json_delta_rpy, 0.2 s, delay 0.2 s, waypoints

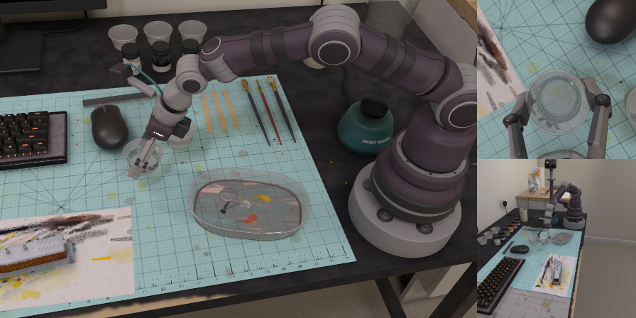R 381 193 69, 38 20 -90, 45 -89 0, 55. Camera -1 585 653, 32 -60 -74, -84 -53 7

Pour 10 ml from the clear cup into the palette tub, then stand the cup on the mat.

{"arm": {"position": {"x": -2.4, "y": -0.6, "z": 5.1}, "rotation": {"roll": 0.0, "pitch": 0.1, "yaw": 0.1}, "grip": 0.59}}
